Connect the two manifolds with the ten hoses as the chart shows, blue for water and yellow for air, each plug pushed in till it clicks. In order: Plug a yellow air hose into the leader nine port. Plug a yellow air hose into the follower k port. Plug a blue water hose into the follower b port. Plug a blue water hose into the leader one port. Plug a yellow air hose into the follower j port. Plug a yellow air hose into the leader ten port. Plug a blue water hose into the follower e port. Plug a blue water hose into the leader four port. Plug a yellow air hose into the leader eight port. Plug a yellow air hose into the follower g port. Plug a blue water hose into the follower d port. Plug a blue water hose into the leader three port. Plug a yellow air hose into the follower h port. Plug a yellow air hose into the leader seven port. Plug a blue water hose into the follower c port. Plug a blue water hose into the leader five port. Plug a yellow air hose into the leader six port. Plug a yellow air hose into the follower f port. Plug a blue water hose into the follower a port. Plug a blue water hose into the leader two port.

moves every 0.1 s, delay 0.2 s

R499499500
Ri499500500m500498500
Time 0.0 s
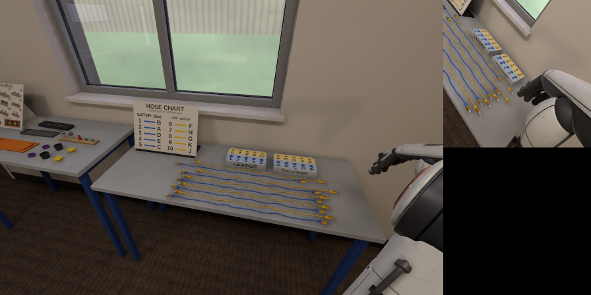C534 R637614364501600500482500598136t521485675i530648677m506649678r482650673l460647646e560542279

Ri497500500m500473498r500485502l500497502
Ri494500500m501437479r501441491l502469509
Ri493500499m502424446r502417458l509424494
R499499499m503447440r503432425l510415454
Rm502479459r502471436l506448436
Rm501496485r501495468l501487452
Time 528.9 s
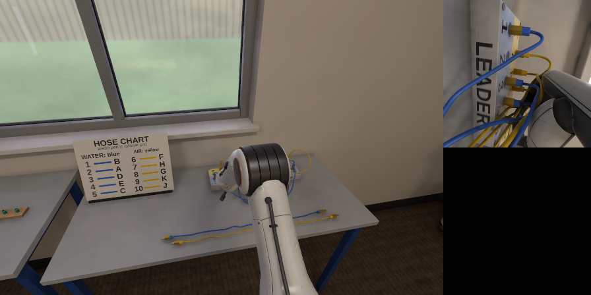C534 R532675457573552545450495587000t520553655i526579659m509563589r486561579l468559572e519566328

R502502497501500498500
R502498498501500497500
R502495499
hold
hold
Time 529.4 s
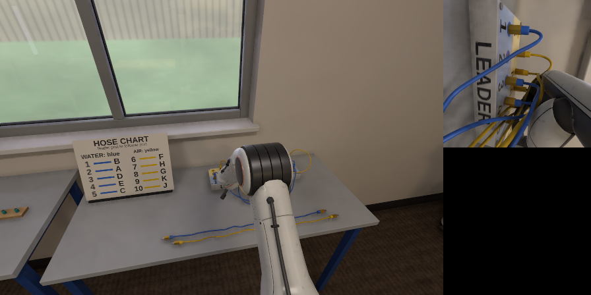C534 R533675456572555543450496587000t522552656i526579659m509563589r486561579l468559572e519566327

hold
hold
Ri505476484
Rt503521488i504479486m500500502r500499501l501499502
Rt502510493i502491492m500500503r500498506l501498505
Rt500499498i499503497m500499513r500496511l501499507
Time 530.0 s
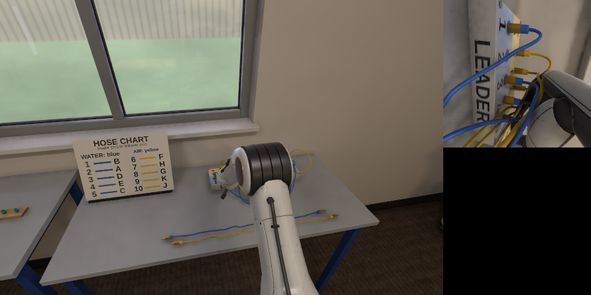C534 R533675456572554543450497587000t524553656i526578659m509563589r486561579l468559572e519566327

Rt500495499i499507498m500500511r500498507l501498507
Rt500494500i499507499m500500513l500499504
Ri499506500m500499508r500500503l500500502
Rt500499500i499504500m500500507l501500502
Rm500501505r500500503l501500502
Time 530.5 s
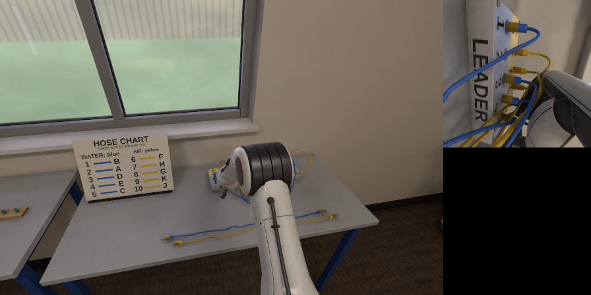C534 R533674456572554543450497587003t525549655i526584656m509562602r486558589l469556580e519565327

R500498500500500500500r500500503l500500502
R502493501500500501500m499501501l500500502
R503490501499500501500i500500501
R503489501499501501500m500499497l501499501
R502492501
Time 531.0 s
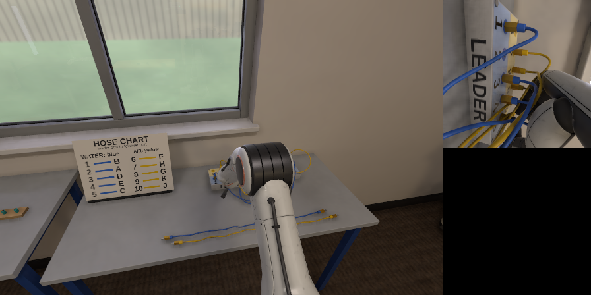C534 R533673456572554543450496587006t525548655i525587656m509562610r486558593l469556583e520565326

R502496500500500501500i499499501m500500497
hold
R501499499
hold
Ri500498500
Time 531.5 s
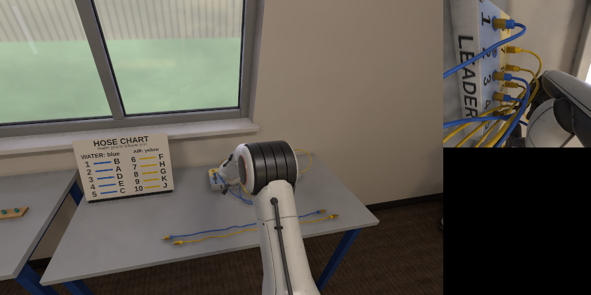C534 R534670457571556542451497587005t525548655i525586657m509562606r486557594l470556584e521563325

Rt500504500i501494499
Ri501494499
Rt500504500i501494499
Rt500503500i501495500
Rt499503500i500495500
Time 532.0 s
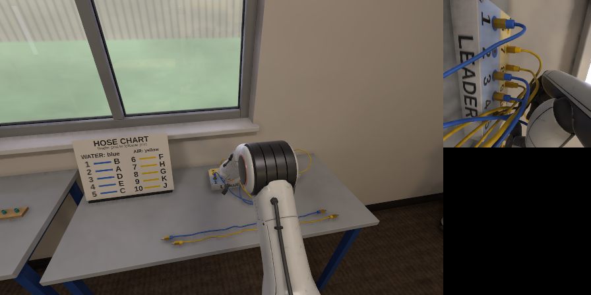C534 R534670457571556542451496587000t525551655i526582657m509562605r486557594l470556584e521563325

Rt500504500i500495500
Rt500504500i500495500
Rt500505500i501494499
Rt500502499i500497499
Rt501511494i502489493m500500497r500500497l500500498
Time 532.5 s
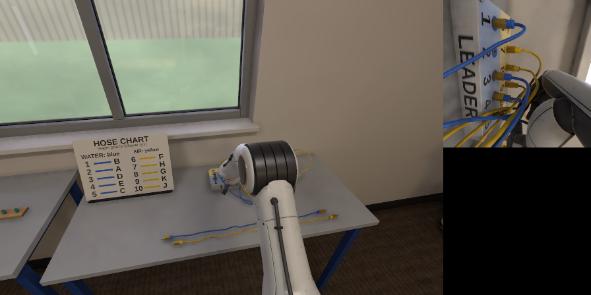C534 R534670457571556542451496587000t524554656i526577658m509562605r486557594l470556584e521563325

Rt503519489i504482488m500499495r500500496l501500496
Rt504523487i505478485r500500496l501501496
R500501499i504480487m500500495r500500496l501501496
R500503499t503520489m500500495r500500496l501501496
R500505498r500501496
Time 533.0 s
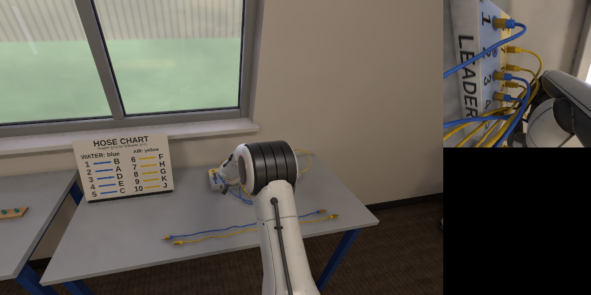C534 R534670457571556542451497587000t525557654i527574656m509561602r486557591l470556581e521563325

R501507497m500500496r500501496l500501497
R500509497m500500496r500501496l500501497
R499511496m500500496r499501496l500501497
R500512497m500501496r499501497l500501497
R501512498t503519490r499501497
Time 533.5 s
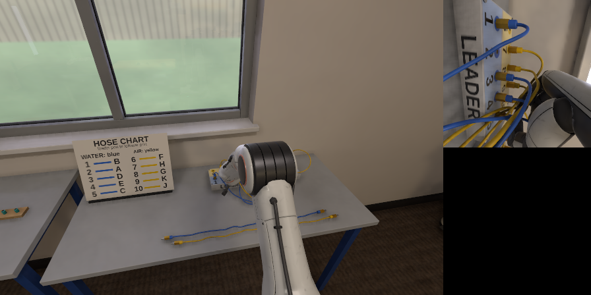C534 R534671457571556543451496587000t525558653i527573656m509561594r486558584l470558575e520564326

R502512498m500502498r500502498l500501499
R503513497m500502498
R503513496r500502499
R502514494
hold
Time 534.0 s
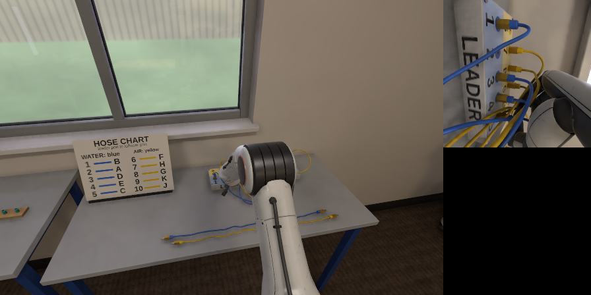C534 R534672458571556543451495587000t524558653i527573656m509564589r486560580l469559572e520565327

R500515496
R500511497
R501506498
R501504499
hold
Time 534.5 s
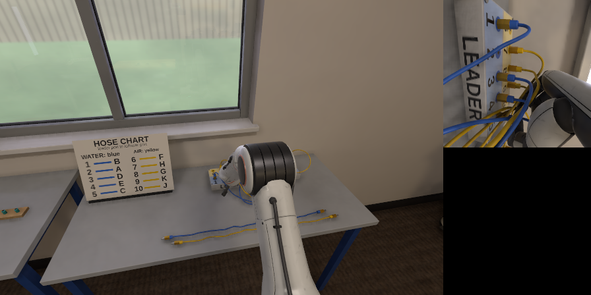C534 R534672457571556543451495587000t524558653i527574656m509564589r486561579l469559572e520564327

hold
hold
Rt503515492i503485490m500499502r500500501l501499501
Rt501504497i500497496m500497506r500496504l501499502
Rt500493501i499509500m500498513r500495509l502496508
Rt500489502i498512501m500499508r500498508l501498507
